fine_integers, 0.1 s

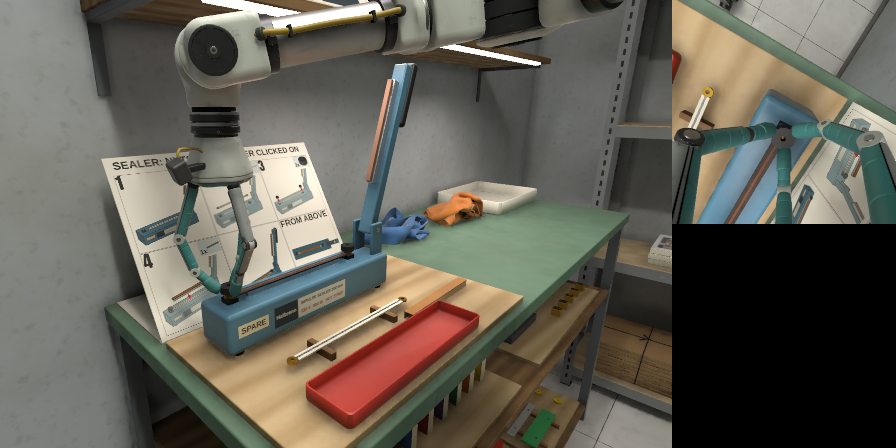R 653 -92 105, 0 0 -100, 100 -8 0, 18, tips 0 -16 199, 12 8 199, -14 8 199. Camera 198 204 342, 63 -73 -28, -76 -65 0
65321,-9166,10525,-23035,-21354,-33,1807,0,-1557,19905,1230,836,19935,-1372,798,19926

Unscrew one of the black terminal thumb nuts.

65309,-9179,10536,-15417,-27343,-32,323,0,-407,19505,-71,-215,19335,-21,-4,19426
